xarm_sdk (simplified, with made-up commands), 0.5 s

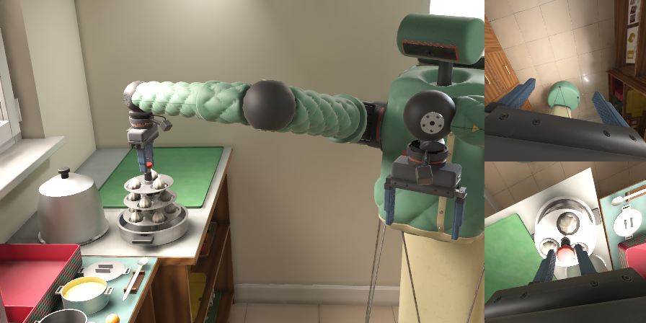R 487 -729 217, 0 0 -100, 95 32 0, 38. L 685 133 323, 0 0 -100, 0 -100 0, 110. Base. Camera 1647 388 830, -77 -52 -36, -54 84 -5
right.set_servo_cartesian([487.2, -728.9, 216.8, 179.9, 0.2, 108.4])
right.set_gripper_position(293)
left.set_servo_cartesian([685.4, 133.1, 322.6, -180.0, 0.1, 0.0])
left.set_gripper_position(850)
base.move(0.0, 0.0, 0.0)

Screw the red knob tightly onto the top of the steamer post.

right.set_servo_cartesian([487.2, -728.7, 216.9, 179.8, 0.1, 168.0])
right.set_gripper_position(289)
left.set_servo_cartesian([685.4, 133.1, 322.5, -179.9, 0.1, 0.0])
